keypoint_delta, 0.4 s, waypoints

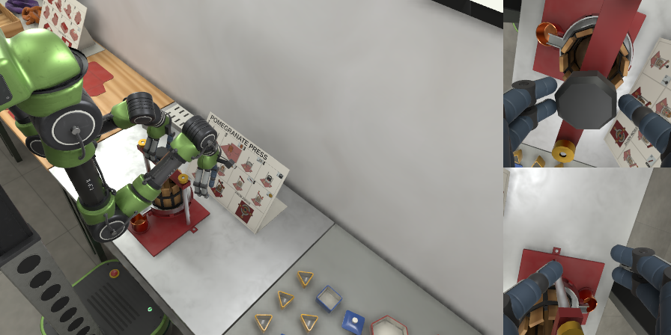R -79 979 765, -4 95 -32, -35 -31 -88, 45, tips 0 -32 146, 12 30 147, -12 31 147. L -245 972 903, -5 100 -8, 50 9 86, 57, tips 0 38 145, 12 -36 147, -12 -36 147. Base. Camera 1291, 5 75 66, 100 -6 0

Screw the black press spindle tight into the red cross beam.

R500500500502501503499499496t500500500i500500500m500500500 L504499497501499474489503537t500480496i500516497m500515497 B500500500
